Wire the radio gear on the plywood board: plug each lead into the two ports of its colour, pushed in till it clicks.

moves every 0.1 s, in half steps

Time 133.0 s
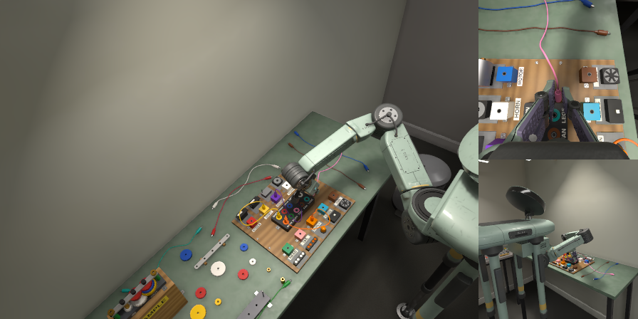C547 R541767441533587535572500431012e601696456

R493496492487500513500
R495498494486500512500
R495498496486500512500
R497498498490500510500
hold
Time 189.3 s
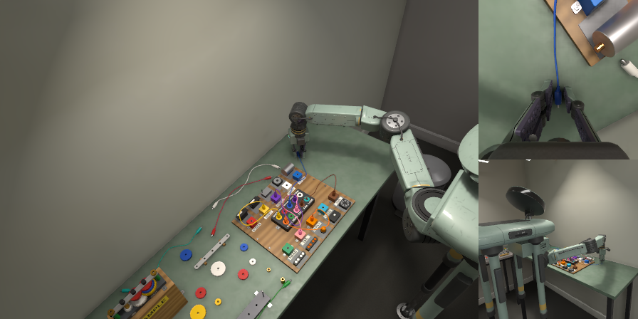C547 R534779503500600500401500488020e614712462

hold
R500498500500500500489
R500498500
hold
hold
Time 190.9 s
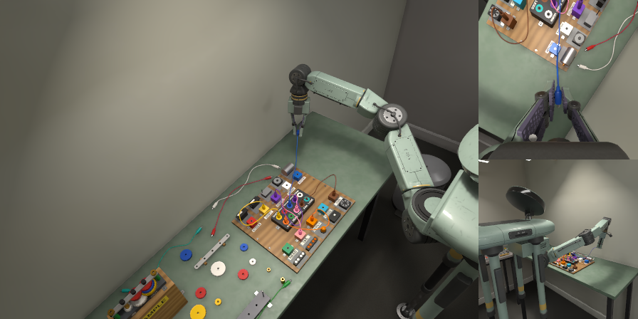C547 R532736496493597476403499526012e606698457

R467478389473540509500
R463500375473540512500
R465510379473538512500e569522508
R466540387475538513500e570542514
R473572411476536514500e569554515
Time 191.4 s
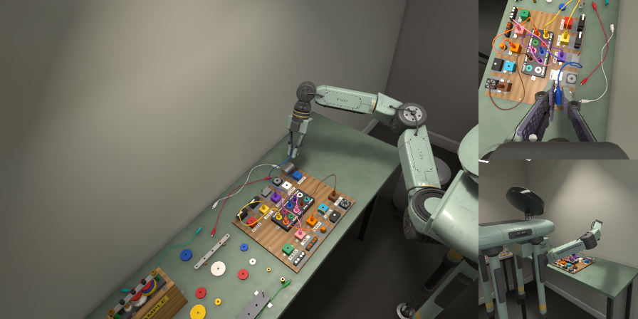C547 R523740466473588462418499557012e622701458

R483594447482530514500e563560513
R491598475485524513500
R496588495491516508500
R500566500495508504500
R500536500
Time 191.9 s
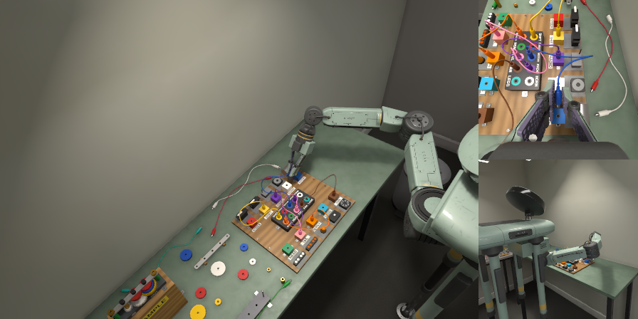C547 R522760462460582459428500569012e633713461

hold
R500502500
hold
R498504499
R498520499501500498500
R498538499504500495500
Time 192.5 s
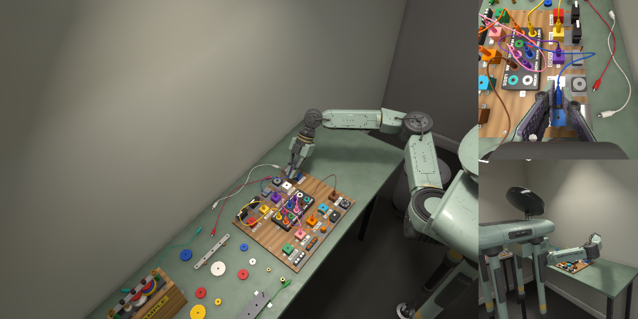C547 R521764461461583459428500569012e633714461

R498542499505500496500
R500536500505498496500
R504520505
R507504508501500498500
R508492509502502497500
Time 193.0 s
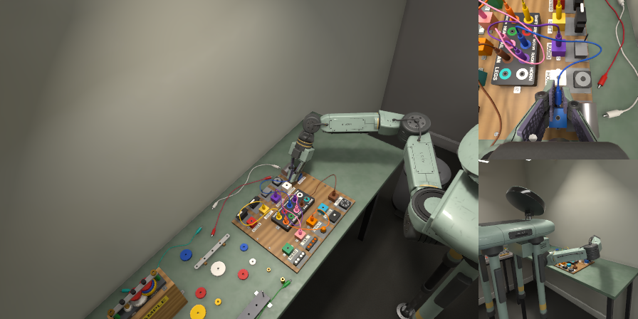C547 R522769462463585461428500569012e632716462

R508486509505500494500
R508488509508500493500
R508490509509500492500
R510494510511500489500
R508496509513500487500
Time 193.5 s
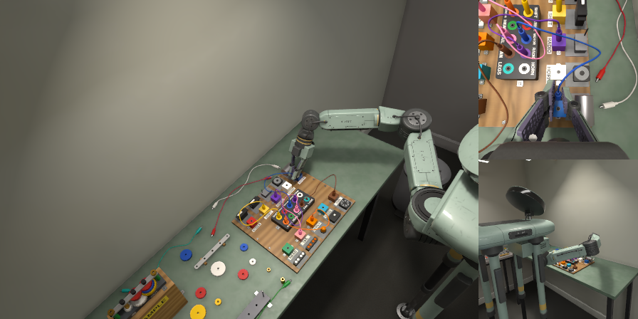C547 R524767464470590468427500569012e630710461

R505498506514500488500
R504498505513500490500
hold
hold
R500496497
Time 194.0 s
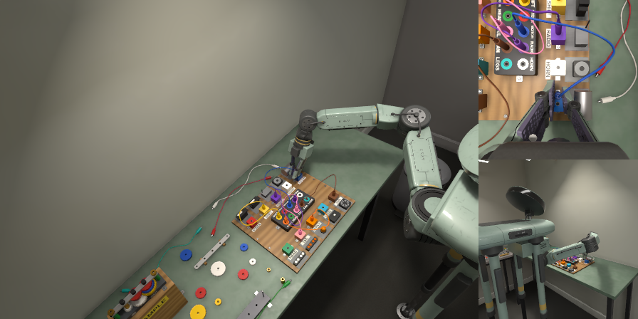C547 R525767465475593474427499569012e628705459

R500490497500500500494
R500476500500500500494
R505464506501500498494
R515470514
R518484519
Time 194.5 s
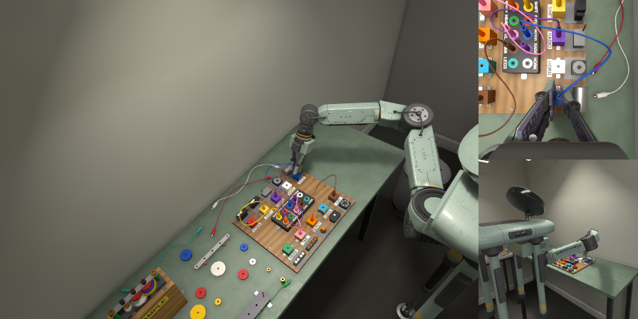C547 R526761467475594475428499569011e628702458

R513496515
R505500506
hold
hold
R503508502496500502500
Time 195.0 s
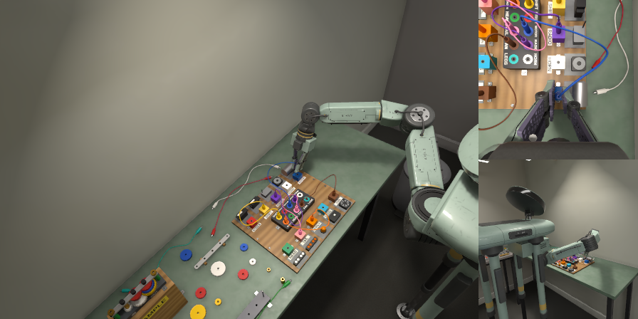C547 R528760468475594475427500569011e630702458

R503516502495502504500
R503522502495502504500
R502520501
R500516500
R500512500
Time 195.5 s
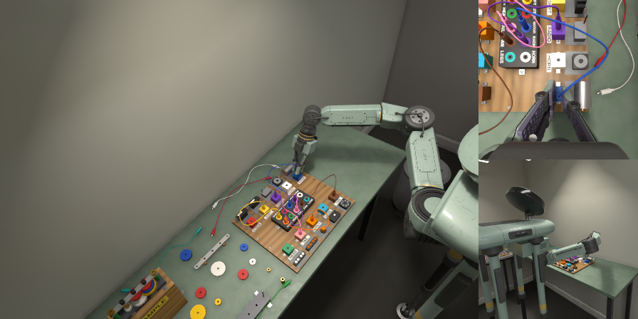C547 R528765469473592472428500569011e631706459

R500510500
R500512500
R500516500
R498518499
R500520497
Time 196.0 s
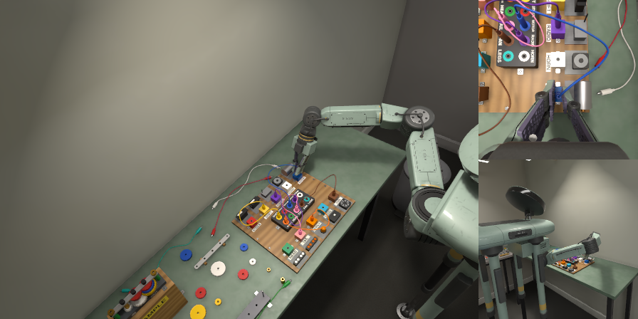C547 R528766469473592472428500569011e631706459

R500524497
R500528497
R500530497
hold
hold
R500512500
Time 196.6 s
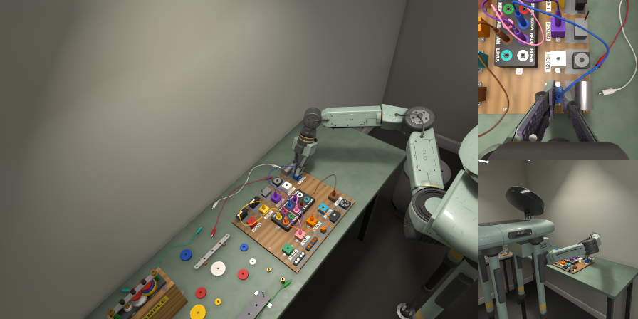C547 R528767469473592473428499570011e631707460

R500504500500500497510
R501504498500500497506
R501502498
hold
R500494500
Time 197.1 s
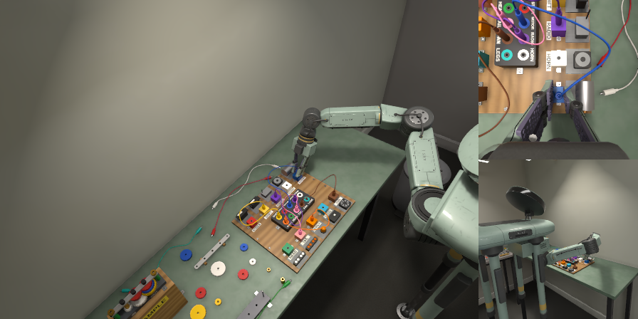C547 R528768468474592472428501569017e631707459

R499472502
R499442502501500498506e496480495
R500412500514498488500e481470492
R502400501526498477500e459466494
R502400501532500469500e443462492
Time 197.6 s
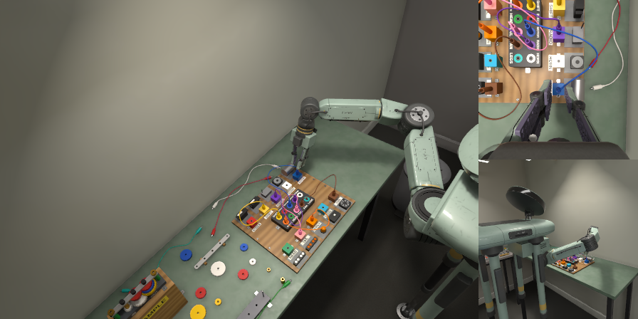C547 R528752469481596480427500569023e627701458

R502412504532502469500e439464491
R500426503526500472500e443472492
R500446503519500482500e459476491
R502472501510500490500
hold
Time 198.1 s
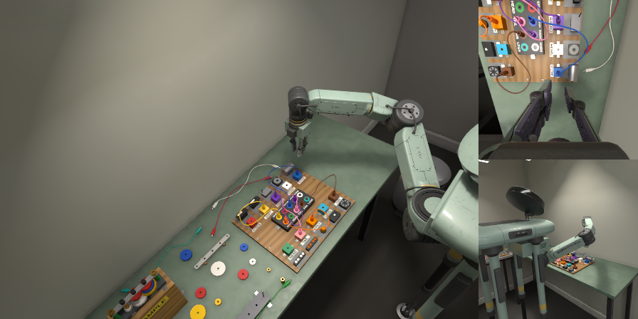C547 R529735469500600500428500569023e616694456

R500500500
hold
R500500500
hold
B499502500
B497507500
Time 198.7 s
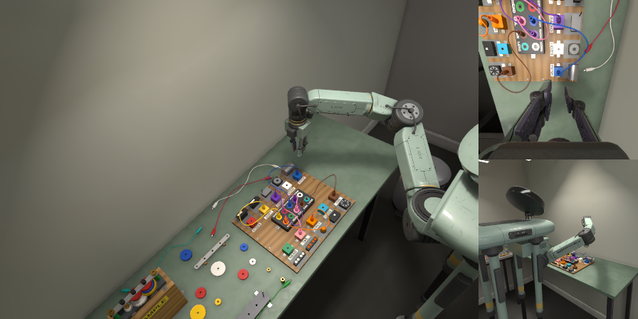C547 R529735469500600500428500569023e616694456

B495515500
B492523500
B490530500
B488535501
B487538501
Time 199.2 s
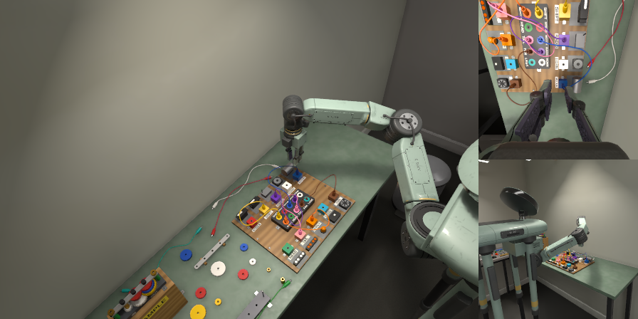C547 R522735455500600500428500569023e610694444

B486541500
B486541500
B486539500
B487537501
B489532500
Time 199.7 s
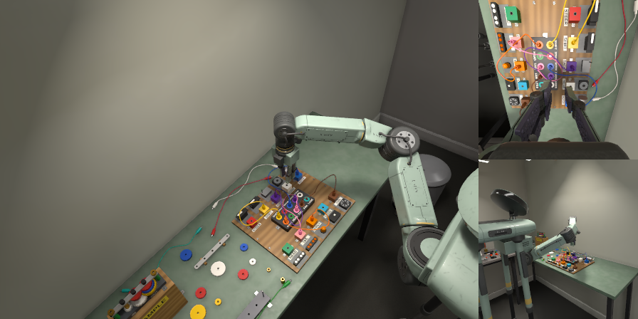C547 R513735435500600500428500569023e601694424

B491526500
B493519500
B496511500
hold
hold
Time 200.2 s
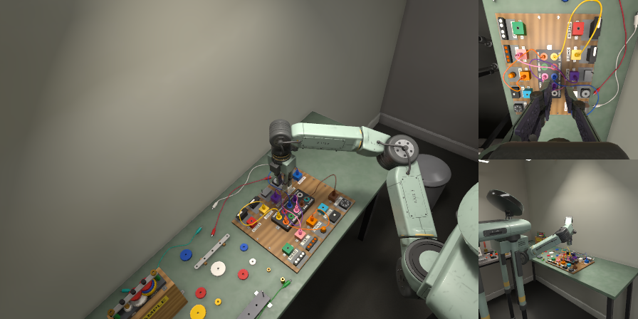C547 R510735429500600500428500569023e598694416

hold
hold
hold
hold
R496500466500494500500
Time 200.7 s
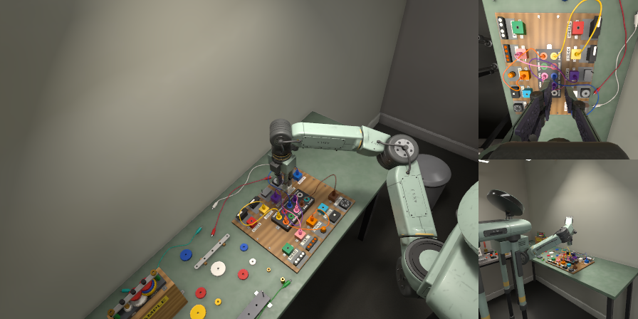C547 R511735429500600500428500569023e598694416

R492500435500484500500
R489498426500456500500
R491500433500426500500
R493502441500410500500
R492500445500408500500
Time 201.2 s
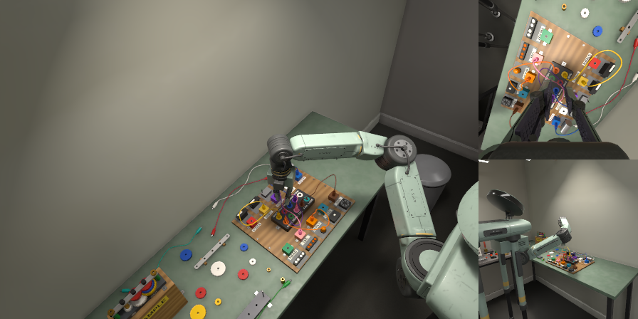C547 R508735411500600501402500521023e596695416

R492498445498406499500
R494500449498406499500e477532513
R494502452500406500500e475534513
R494500452500406500500
R493500454500408500500e483502499
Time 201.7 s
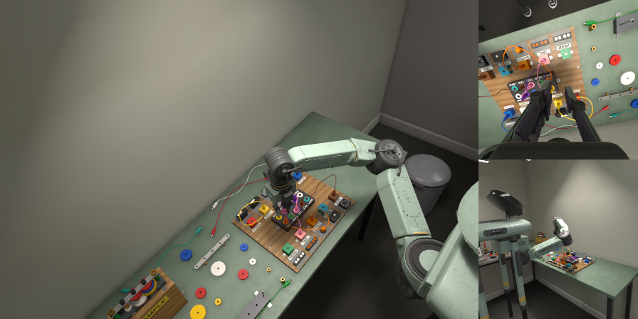C547 R507735399500600501419500442023e591702419

R494500455498406499500e485496496
R494500455498406499500
R494500455498406499500e482506501
R495500458500408500500e484496498
R496500456500406500500e478504498
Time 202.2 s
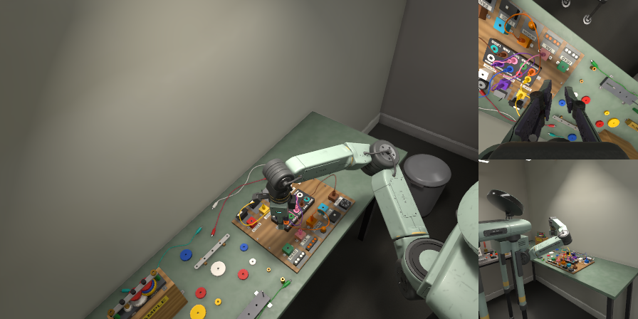C547 R505735387500600501488501401023e586702418

R495500458500408500500e482498497
R493502457498404499500e478498496
R493498459498406499500e474506498
R495500458500406500500e478500496
R493500459500408500500e478500496
